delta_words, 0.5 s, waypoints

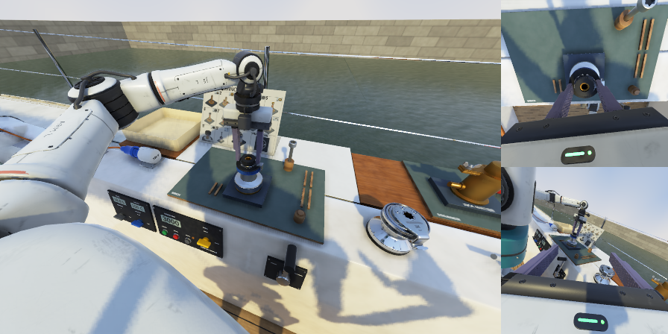R 355 220 -90, -47 7 88, 86 -21 47, 128. L -8 334 441, 0 100 0, 97 0 -23, 56. Base. Head 33 40. Camera 495, 0 65 76, 100 0 0

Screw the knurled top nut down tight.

R right 0 L right 0 ccw 62 E499500
